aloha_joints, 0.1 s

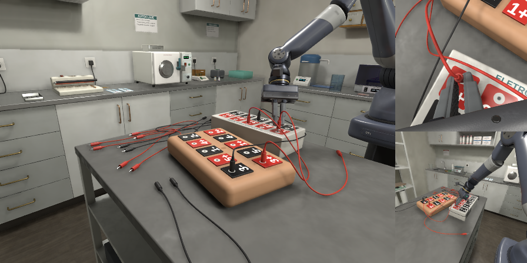R joints 38 43 87 42 51 -108, 516 -206 958, 40 35 -85, 68 -73 1, 10. Torso joints 549. Base. Camera 1168 160 1170, -61 -72 -34, -77 64 2
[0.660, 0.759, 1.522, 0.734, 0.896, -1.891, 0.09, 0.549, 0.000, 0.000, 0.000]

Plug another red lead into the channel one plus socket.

[0.659, 0.774, 1.522, 0.738, 0.885, -1.899, 0.00, 0.549, 0.000, 0.000, 0.000]
